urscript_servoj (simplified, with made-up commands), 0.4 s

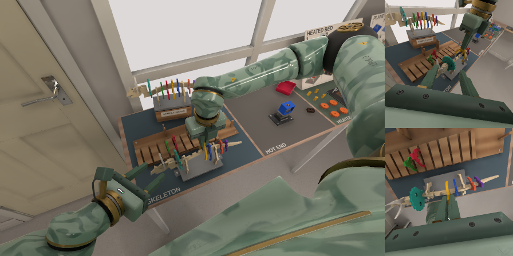R joints 88 52 -110 121 -130 85 -128, 363 -222 158, 0 0 -100, -9 -100 0, 5. L joints 54 39 -98 131 6 -48 74, 323 -32 195, 45 -77 -45, -87 -50 0, 50. Torso joints 452. Base. Head -28 52. Camera 99 -36 643, 54 -29 -79, -48 -88 0
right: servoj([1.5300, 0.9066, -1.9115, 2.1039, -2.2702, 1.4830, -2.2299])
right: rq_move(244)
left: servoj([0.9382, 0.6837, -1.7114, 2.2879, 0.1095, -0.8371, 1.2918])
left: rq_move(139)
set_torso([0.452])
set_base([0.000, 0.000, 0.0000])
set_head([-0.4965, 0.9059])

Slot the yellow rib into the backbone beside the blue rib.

right: servoj([1.5146, 0.9008, -1.9157, 2.0907, -2.2785, 1.4684, -2.2259])
right: rq_move(255)
